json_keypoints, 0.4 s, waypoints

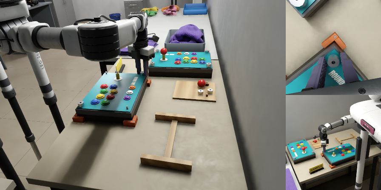R 559 300 69, 0 -1 -100, 95 -32 1, 28. Base. Camera 881 -501 480, -32 79 -52, 94 34 -7
{"arm": {"points": [558.4, 301.3, 188.6, 536.0, 308.1, 68.4, 581.9, 292.8, 68.7]}, "base": [0.0, 0.0, 0.000]}

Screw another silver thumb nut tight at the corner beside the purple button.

{"arm": {"points": [569.6, 300.0, 218.6, 547.8, 308.7, 98.4, 592.3, 289.6, 98.7]}}
